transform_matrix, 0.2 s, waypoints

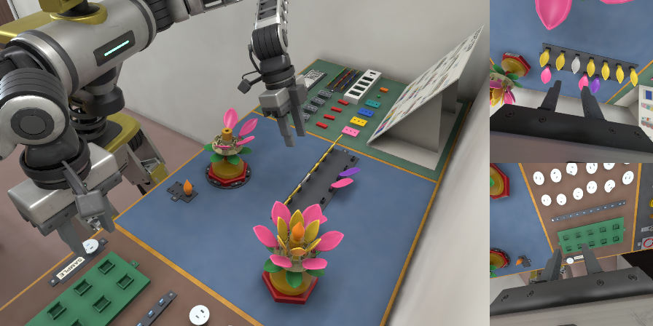R 300 -330 237, 0 0 -100, -21 -98 0, 38. L 476 93 170, 39 -11 -91, 24 97 -1, 39. Base. Camera 607 -522 633, -28 69 -66, 92 39 1
right matrix: 0.977 -0.211 -0.001 0.300 -0.211 -0.977 0.000 -0.330 -0.001 0.000 -1.000 0.237; gripper: 0.038
left matrix: -0.889 0.239 0.390 0.476 0.214 0.971 -0.107 0.093 -0.404 -0.012 -0.915 0.170; gripper: 0.039
base: 0.000 0.000 0.000

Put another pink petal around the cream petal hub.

right matrix: 0.975 -0.221 -0.001 0.300 -0.221 -0.975 -0.002 -0.330 0.000 0.002 -1.000 0.237
left matrix: -0.885 0.248 0.395 0.582 0.219 0.968 -0.119 0.115 -0.412 -0.019 -0.911 0.122
